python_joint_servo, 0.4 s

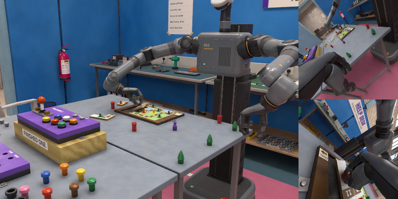R joints 23 75 -40 79 130 -112 -146, 348 -411 46, -17 48 -86, -79 46 41, 1, tips 17 38 123, 24 57 124, 6 52 123, -13 40 65. L joints 70 64 -78 51 136 -86 -104, 592 397 120, 0 -1 -100, 17 99 -1, 34, tips 17 -21 123, 26 -72 125, 6 -72 125, -13 -40 66. Torso joints 643. Base. Camera 1618 741 511, -74 -62 -25, -64 77 0
right.servo_j([0.395, 1.314, -0.691, 1.371, 2.272, -1.963, -2.556])
right.gripper.move(0.001)
right.move_thumb(0.017, 0.038, 0.123)
right.move_index(0.024, 0.057, 0.124)
right.move_middle(0.006, 0.052, 0.123)
right.move_ring(-0.013, 0.040, 0.065)
left.servo_j([1.224, 1.123, -1.363, 0.898, 2.370, -1.508, -1.819])
left.gripper.move(0.034)
left.move_thumb(0.017, -0.021, 0.123)
left.move_index(0.026, -0.072, 0.125)
left.move_middle(0.006, -0.072, 0.125)
left.move_ring(-0.013, -0.040, 0.066)
torso.move(0.643)
base.move(0.000, 0.000, 0.000)

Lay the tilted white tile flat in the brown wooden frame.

right.servo_j([0.380, 1.414, -0.668, 1.529, 2.265, -1.837, -2.371])
right.gripper.move(0.000)
right.move_thumb(0.020, 0.060, 0.112)
right.move_index(0.023, 0.043, 0.118)
right.move_middle(0.006, 0.045, 0.120)
right.move_ring(-0.013, 0.040, 0.061)
left.servo_j([1.224, 1.121, -1.363, 0.895, 2.370, -1.509, -1.820])
left.gripper.move(0.035)
left.move_thumb(0.016, -0.021, 0.123)
